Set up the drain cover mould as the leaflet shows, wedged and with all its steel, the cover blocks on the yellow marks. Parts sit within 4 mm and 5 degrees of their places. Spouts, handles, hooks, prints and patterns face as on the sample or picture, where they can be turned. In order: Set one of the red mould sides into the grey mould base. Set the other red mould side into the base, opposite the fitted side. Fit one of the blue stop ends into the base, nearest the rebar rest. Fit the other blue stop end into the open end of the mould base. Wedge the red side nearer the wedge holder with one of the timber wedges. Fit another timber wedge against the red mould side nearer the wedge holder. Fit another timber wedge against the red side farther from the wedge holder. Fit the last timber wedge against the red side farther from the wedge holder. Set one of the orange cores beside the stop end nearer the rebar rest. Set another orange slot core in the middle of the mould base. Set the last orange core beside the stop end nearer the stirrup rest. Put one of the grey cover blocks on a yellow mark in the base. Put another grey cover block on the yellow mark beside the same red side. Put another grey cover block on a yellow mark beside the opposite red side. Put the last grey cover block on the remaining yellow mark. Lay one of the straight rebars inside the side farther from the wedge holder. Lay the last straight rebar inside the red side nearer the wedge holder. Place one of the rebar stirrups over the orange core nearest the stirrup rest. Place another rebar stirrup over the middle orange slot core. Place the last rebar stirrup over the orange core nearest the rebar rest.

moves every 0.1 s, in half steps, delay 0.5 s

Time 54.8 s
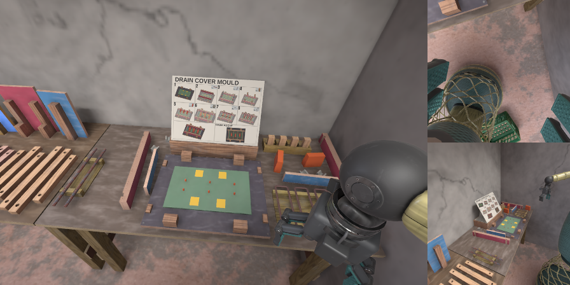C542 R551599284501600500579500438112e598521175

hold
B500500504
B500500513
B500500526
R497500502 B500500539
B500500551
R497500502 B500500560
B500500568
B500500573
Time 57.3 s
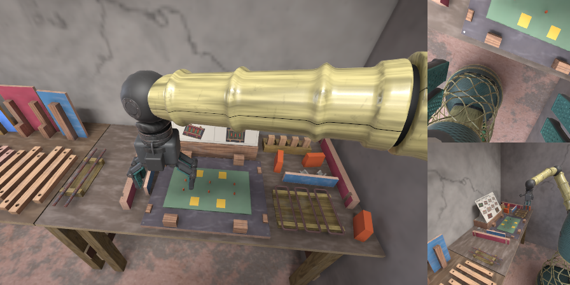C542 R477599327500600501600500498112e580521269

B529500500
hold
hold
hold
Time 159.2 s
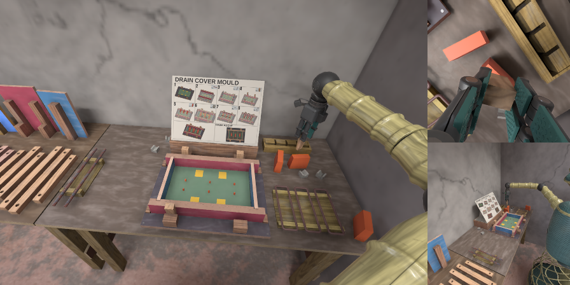C542 R600633411501600502574498568030e620577293

R432500426498426501500e518520464
R430500427498428501500
R430502427497428500500
R430502427497426500500
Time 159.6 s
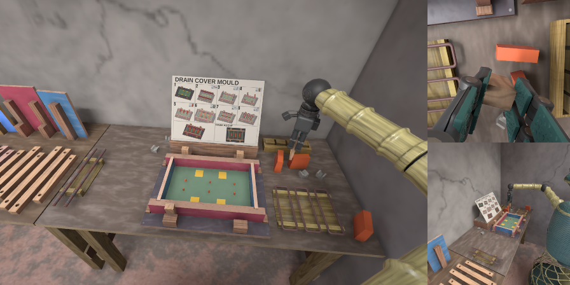C542 R586633396501600502529498596030e626581283

R433500428498428501500
R433502428498428501500
R433502428498428501500
R430500427498426501500e506514488
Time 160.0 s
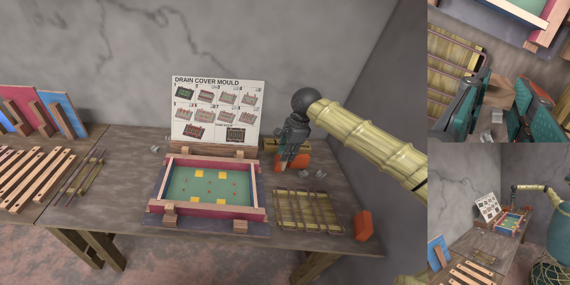C542 R573633382501600502482498598030e629584275

R430500427498428501500
R430504425497430500500
R429504423497432500500
R430504425498442501500
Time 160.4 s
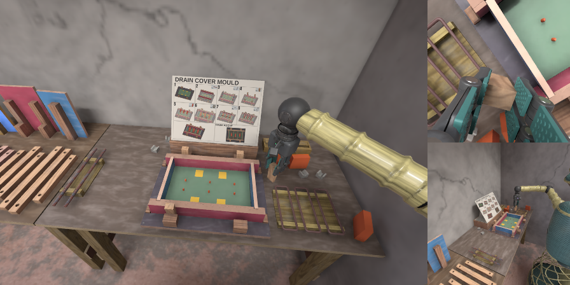C542 R557633365501600502429499571030e631586270

R434506429498454501500
R445510441498470501500
R456514455497484502500
R471514472497494502500
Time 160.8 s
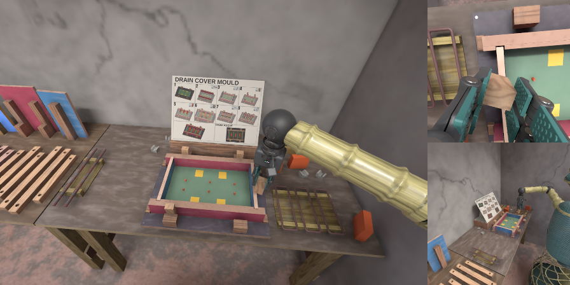C542 R543634349501600502404501528030e632587269

R482514483498498501500
hold
hold
hold
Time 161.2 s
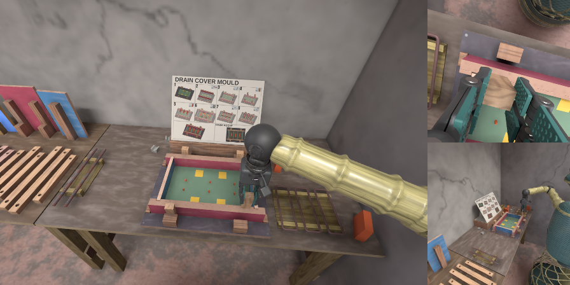C542 R532636338500600502400500509030e631586269

hold
hold
R500500500
hold
